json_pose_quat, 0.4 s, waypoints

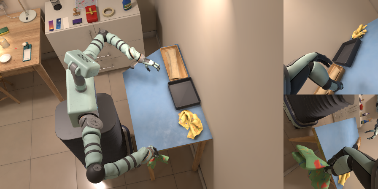R 406 -394 76, 50 -25 -83, 0 96 -29, 0, tips 12 29 106, 17 43 106, 3 40 106. L 516 198 133, 31 -14 -94, -85 40 -34, 58, tips 13 -4 104, 18 -74 105, 3 -74 105. Base. Camera 353 -902 1616, 2 53 -85, 98 -19 -9
{"right": {"position": [0.406, -0.394, 0.076], "rotation": [0.256, -0.037, 0.956, -0.141], "gripper": 0.000, "thumb": [0.012, 0.029, 0.106], "index": [0.017, 0.043, 0.106], "middle": [0.003, 0.040, 0.106]}, "left": {"position": [0.516, 0.198, 0.133], "rotation": [0.094, -0.529, 0.831, -0.146], "gripper": 0.058, "thumb": [0.013, -0.004, 0.104], "index": [0.018, -0.074, 0.105], "middle": [0.003, -0.074, 0.105]}, "base": [0.000, 0.000, 0.000]}

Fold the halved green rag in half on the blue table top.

{"right": {"position": [0.405, -0.377, 0.046], "rotation": [0.248, -0.059, 0.942, -0.218], "thumb": [0.014, 0.044, 0.101], "index": [0.017, 0.034, 0.103], "middle": [0.004, 0.035, 0.104]}, "left": {"rotation": [0.093, -0.529, 0.831, -0.147], "thumb": [0.012, -0.004, 0.104], "index": [0.018, -0.075, 0.105], "middle": [0.003, -0.075, 0.105]}}
